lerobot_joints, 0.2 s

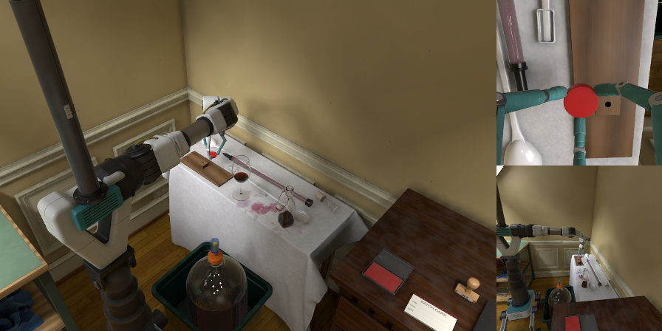R joints 74 93 -104 53 -68 64 82, 301 -803 776, 0 0 -100, 60 80 0, 38, tips 0 -23 199, 24 14 199, -22 13 199. Torso joints 336. Base. Camera -787 329 1992, 47 -61 -64, -79 -62 2
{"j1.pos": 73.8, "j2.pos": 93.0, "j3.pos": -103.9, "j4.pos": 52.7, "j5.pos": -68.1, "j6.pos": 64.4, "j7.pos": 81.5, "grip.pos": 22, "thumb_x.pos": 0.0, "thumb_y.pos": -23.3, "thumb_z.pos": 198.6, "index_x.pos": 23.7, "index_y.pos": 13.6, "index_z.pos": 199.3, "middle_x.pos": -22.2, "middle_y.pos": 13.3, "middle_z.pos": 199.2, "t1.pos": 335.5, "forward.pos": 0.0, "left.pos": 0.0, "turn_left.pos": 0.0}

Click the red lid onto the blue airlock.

{"j1.pos": 76.8, "j2.pos": 100.1, "j3.pos": -100.2, "j4.pos": 67.3, "j5.pos": -77.1, "j6.pos": 66.8, "j7.pos": 88.6, "grip.pos": 13, "thumb_x.pos": 0.0, "thumb_y.pos": -5.1, "thumb_z.pos": 193.5, "index_x.pos": -1.1, "index_y.pos": -1.0, "index_z.pos": 190.6, "middle_x.pos": 3.1, "middle_y.pos": -1.0, "middle_z.pos": 190.5, "t1.pos": 335.5, "forward.pos": 0.0, "left.pos": -0.1, "turn_left.pos": 0.0}
